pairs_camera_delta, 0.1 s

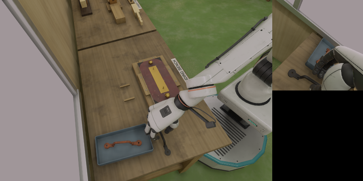R 114 188 707, 8 56 82, -95 29 -10, 28, tips 21 41 177, 33 91 178, 9 91 178, -14 57 94, -30 56 84. Base. Camera 754, -8 -57 -81

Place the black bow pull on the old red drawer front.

position x=+1 y=+6 z=+9 rotation rx=-0.1 ry=-0.2 rz=-0.1 thumb thumb_x=+0 thumb_y=+0 thumb_z=+0 middle middle_x=+0 middle_y=+0 middle_z=+0 ring ring_x=+0 ring_y=+0 ring_z=+0 little little_x=+0 little_y=+0 little_z=-1 | base forward=+0 left=+0 turn_left=+0.0
